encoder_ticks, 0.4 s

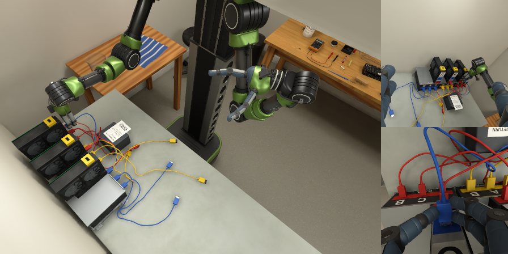R joints -6 32 72 -37 -100 -91, 672 -215 1027, 9 7 -99, -1 100 7, 13, tips 0 -15 143, 12 15 146, -12 15 146. L joints 67 19 137 133 -107 100, 368 352 1425, 81 -50 -29, -40 -85 34, 126, tips 0 75 145, 12 -74 147, -12 -74 147. Torso joints 768. Base. Camera 804 552 1934, -46 -32 -83, -65 76 7
1980,2411,2864,1629,909,1018,13,0,-15,143,12,15,146,-12,15,146,2805,2268,3612,3558,835,3183,126,0,75,145,12,-74,147,-12,-74,147,768,0,0,2048

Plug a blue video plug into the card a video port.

1984,2448,2796,1636,941,1039,0,0,13,128,12,-12,132,-12,-14,131,2801,2268,3610,3553,835,3182,126,0,75,145,12,-74,147,-12,-74,147,768,0,0,2048
